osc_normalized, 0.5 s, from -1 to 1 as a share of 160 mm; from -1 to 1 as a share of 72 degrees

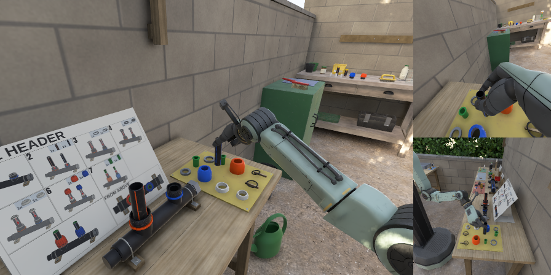R 731 -167 135, 71 13 -69, 18 -98 0, 8, tips 19 37 149, 21 77 150, 8 53 78, -13 49 70. Base. Camera 287 359 475, 63 -65 -43, -71 -70 2

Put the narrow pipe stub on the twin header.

[-0.078, 0.534, 0.368, -0.003, -0.002, 0.133, 1.00, 0.007, 0.027, -0.011, 0.001, -0.028, -0.011, 0.000, 0.007, -0.010, 0.000, 0.013, -0.012, 0.000, 0.000, 0.000]
